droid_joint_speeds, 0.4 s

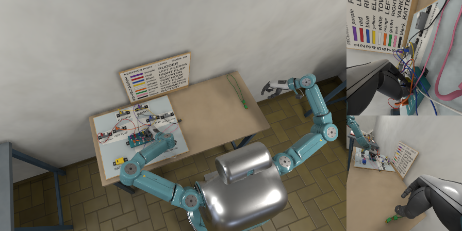R joints 99 81 -61 89 124 -81 -23, 474 -389 242, -4 31 -95, 75 64 18, 15, tips 15 26 124, 15 68 126, 7 44 74. L joints 119 54 -123 124 35 -89 71, 531 345 64, 10 59 -80, -99 -2 -14, 3, tips 14 -35 124, 15 -61 125, 7 -45 63. Torso joints 231. Base. Camera 23 322 1356, 41 -12 -90, -33 -95 -2

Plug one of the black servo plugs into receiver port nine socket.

[0.00, 0.00, 0.00, 0.00, 0.00, 0.00, 0.00, 0.84, 0.000, 0.000, 0.000, 0.000, 0.000, 0.000, 0.000, 0.000, 0.000, 0.02, -0.02, 0.03, -0.06, 0.16, 0.04, -0.14, 1.00, 0.001, -0.018, -0.008, 0.004, 0.019, -0.008, 0.000, 0.000, 0.000, 0.000, 0.000, 0.000, 0.000]
